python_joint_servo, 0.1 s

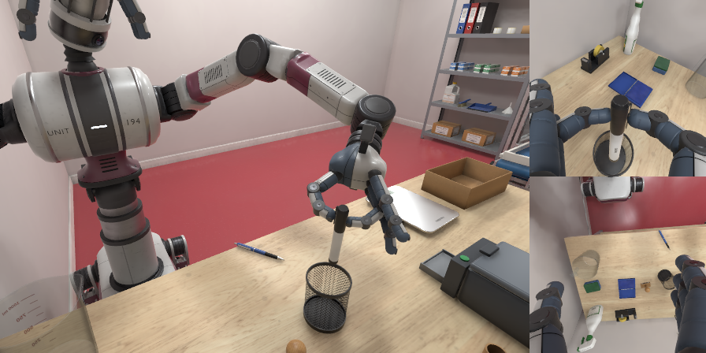R joints 157 -9 48 41 -16 -112 -49, 460 16 503, 0 0 -100, 0 100 0, 126, tips 0 -75 145, 23 74 147, 0 74 147, -23 74 147. L joints 126 24 5 53 50 -62 -8, 759 277 232, 47 -74 -48, -83 -56 6, 15, tips 0 19 128, 23 -84 143, 0 -13 130, -23 -78 145. Torso joints 217. Camera 1011 -12 495, -76 47 -45, 52 85 -1
right.servo_j([2.742, -0.163, 0.843, 0.720, -0.274, -1.963, -0.853])
right.gripper.move(0.126)
right.move_thumb(0.000, -0.075, 0.145)
right.move_index(0.023, 0.074, 0.147)
right.move_middle(0.000, 0.074, 0.147)
right.move_ring(-0.023, 0.074, 0.147)
left.servo_j([2.197, 0.425, 0.088, 0.925, 0.879, -1.085, -0.134])
left.gripper.move(0.015)
left.move_thumb(0.000, 0.019, 0.128)
left.move_index(0.023, -0.084, 0.143)
left.move_middle(0.000, -0.013, 0.130)
left.move_ring(-0.023, -0.078, 0.145)
torso.move(0.217)

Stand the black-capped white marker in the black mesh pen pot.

left.servo_j([2.163, 0.431, 0.118, 0.902, 0.910, -1.069, -0.138])
left.gripper.move(0.000)
left.move_thumb(0.000, 0.013, 0.125)
left.move_index(0.023, -0.089, 0.140)
left.move_middle(0.000, -0.004, 0.126)
